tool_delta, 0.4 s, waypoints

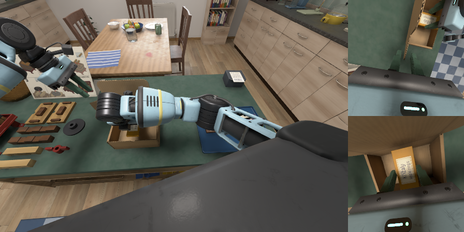R -187 452 285, -3 94 34, 100 0 6, 53. L -351 319 353, 35 94 5, 7 3 -100, 25. Base. Head -19 54. Camera 577, 0 81 59, 100 0 0

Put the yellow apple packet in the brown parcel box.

R500460500500500501492 L500500500500500500500 B500500500 E501500
